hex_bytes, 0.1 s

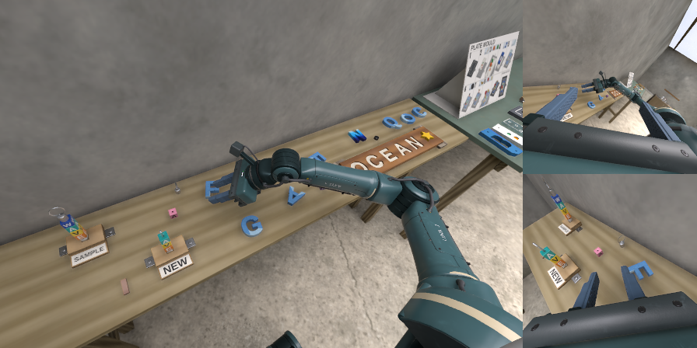R -71 537 375, -76 64 8, 10 0 100, 40. L -220 294 -2, 50 7 86, 81 -38 -44, 110. Base. Camera 632, 7 77 63, 100 -9 0

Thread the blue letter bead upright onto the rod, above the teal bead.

7CF89B7DE756802891A20800800800800800800000800800800
